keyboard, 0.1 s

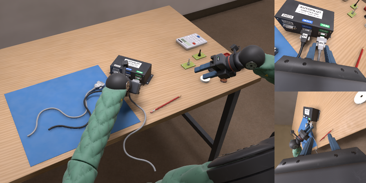R 275 789 964, -71 62 32, 69 70 18, 50. L 4 915 1023, 29 65 70, 92 0 -39, 29. Camera 948, 2 68 73, 100 -2 0

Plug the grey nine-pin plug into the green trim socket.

L> w1 x29
